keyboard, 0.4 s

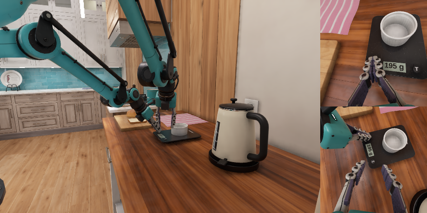R 22 228 806, -1 88 47, 99 7 -11, 49. L -16 300 941, 49 78 38, 61 1 -79, 0. Camera 338, 0 18 98, 100 1 0

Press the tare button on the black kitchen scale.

R> r38 s37 z55
